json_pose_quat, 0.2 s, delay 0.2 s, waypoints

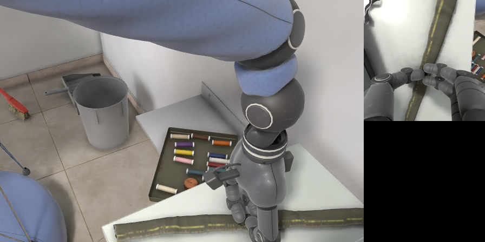R 415 -782 751, 0 0 -100, 40 92 0, 0, tips 0 -12 158, 15 7 159, -15 7 160. Camera 95 -1001 1318, 46 58 -67, 78 -63 0
{"arm": {"position": [0.415, -0.782, 0.751], "rotation": [0.001, 0.202, 0.979, 0.000], "gripper": 0.000, "thumb": [0.000, -0.012, 0.158], "index": [0.015, 0.007, 0.159], "middle": [-0.015, 0.007, 0.160]}}

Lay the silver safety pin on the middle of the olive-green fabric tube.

{"arm": {"position": [0.415, -0.780, 0.751], "rotation": [0.002, 0.198, 0.980, 0.000], "gripper": 0.022, "thumb": [0.000, -0.023, 0.160], "index": [0.015, 0.022, 0.160], "middle": [-0.015, 0.022, 0.160]}}
